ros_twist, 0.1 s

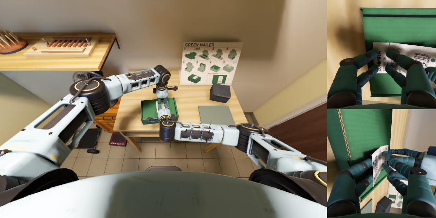R 459 5 978, 81 9 -58, 57 8 82, 26, tips 19 -22 131, 19 20 131, -19 20 131, -19 -23 131. L 539 10 950, 1 0 -100, -99 -11 -1, 14, tips 18 16 131, 19 -14 130, -19 -14 130, -19 16 131. Base. Head 0 58. Camera 121 1 1524, 53 0 -85, 0 -100 0

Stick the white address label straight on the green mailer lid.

right_twist: {linear: {x: 0.000, y: 0.000, z: 0.000}, angular: {x: 0.00, y: 0.00, z: 0.00}}
right_gripper: {position: 0.067}
right_thumb: {thumb_x: 0.000, thumb_y: -0.046, thumb_z: -0.009}
right_index: {index_x: 0.000, index_y: 0.000, index_z: 0.000}
right_middle: {middle_x: 0.000, middle_y: 0.000, middle_z: 0.000}
right_ring: {ring_x: 0.000, ring_y: -0.039, ring_z: -0.007}
left_twist: {linear: {x: 0.000, y: 0.000, z: 0.000}, angular: {x: 0.00, y: 0.00, z: 0.00}}
left_gripper: {position: 0.019}
left_thumb: {thumb_x: 0.000, thumb_y: 0.000, thumb_z: 0.000}
left_index: {index_x: 0.000, index_y: -0.009, index_z: 0.010}
left_middle: {middle_x: 0.000, middle_y: 0.000, middle_z: 0.000}
left_ring: {ring_x: 0.000, ring_y: -0.005, ring_z: 0.010}
cmd_vel: {linear: {x: 0.000, y: 0.000}, angular: {z: 0.00}}
head: {pan: 0.00, tilt: 0.00}
